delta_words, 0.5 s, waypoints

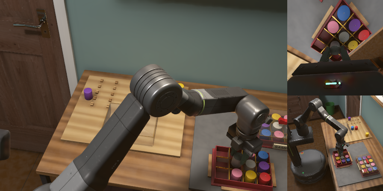R 335 976 738, 0 100 0, 57 0 -82, 35. Base. Camera 1066, 0 68 73, 100 -1 0

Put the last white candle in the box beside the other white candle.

R down 29 near 1 tipaway 0 open 15 B500500500
